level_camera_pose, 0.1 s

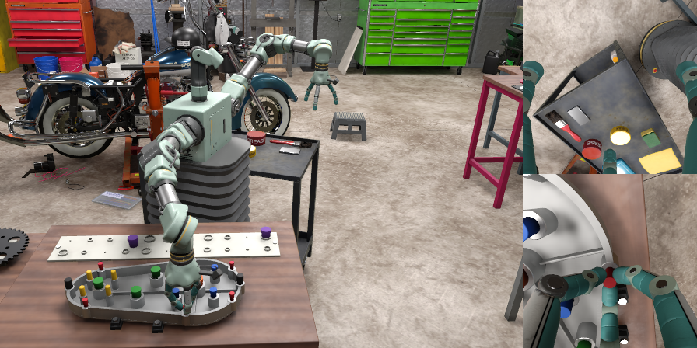R -189 843 972, 0 100 0, -63 0 -78, 9, tips 0 -13 146, 11 6 147, -10 6 147. L 274 609 2083, 0 100 0, -33 0 -94, 142, tips 0 82 147, 71 -41 147, -71 -41 147. Base. Camera 1909, 1 42 91, 100 -1 0
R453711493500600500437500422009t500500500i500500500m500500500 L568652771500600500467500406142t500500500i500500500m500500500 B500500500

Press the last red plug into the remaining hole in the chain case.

R453713493500600500437500422011t500523486i472484478m528484477
